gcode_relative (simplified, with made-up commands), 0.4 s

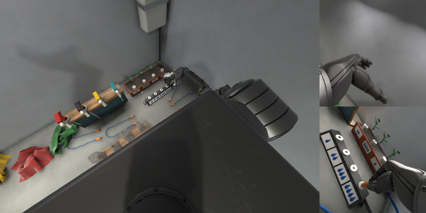R 500 -375 82, 5 -10 -99, 88 47 0, 0, tips 11 31 105, 14 46 106, 5 37 56, -8 35 50, -18 34 45. L 433 282 710, 77 -56 -31, -60 -80 -3, 81, tips 13 10 103, 18 -89 104, 3 -89 105, -11 -90 102, -24 -88 86. Base. Head -34 66. Camera 100 -32 783, 34 -23 -91, -56 -83 0

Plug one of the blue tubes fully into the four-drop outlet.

T1 G91 G1 X-2.1 Y0.9 Z-4.5
T1 M100 (thumb) 1.6 7.8 -3.1
T1 M100 (index) 2.2 -8.0 -3.9
T1 M100 (middle) 0.0 1.1 -2.5
T1 M100 (ring) 0.0 -0.1 -1.0
T1 M100 (little) -0.2 1.0 -0.9
